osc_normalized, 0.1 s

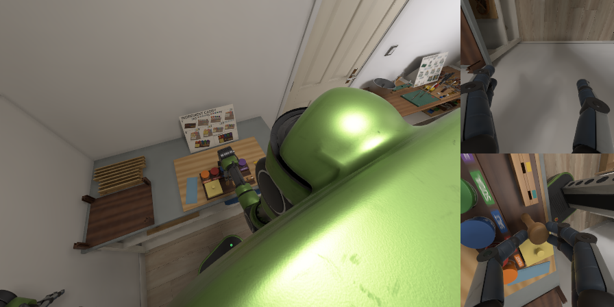R 411 -347 134, -29 18 -94, -80 49 34, 27, tips 0 -23 146, 12 21 147, -12 21 147. L 407 530 243, 11 8 -99, -86 50 -6, 126, tips 0 75 145, 12 -74 147, -12 -74 147. Base. Head -45 55. Camera 84 -50 1030, 40 -40 -82, -70 -71 0

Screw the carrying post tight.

[0.001, -0.004, -0.003, -0.001, 0.000, -0.076, 0.81, 0.000, 0.000, 0.000, 0.000, 0.000, 0.000, 0.000, 0.000, 0.000, 0.000, 0.000, 0.000, 0.000, 0.000, 0.000, -1.00, 0.000, 0.000, 0.000, 0.000, 0.000, 0.000, 0.000, 0.000, 0.000, 0.000, 0.000, 0.000, 0.000, 0.000]
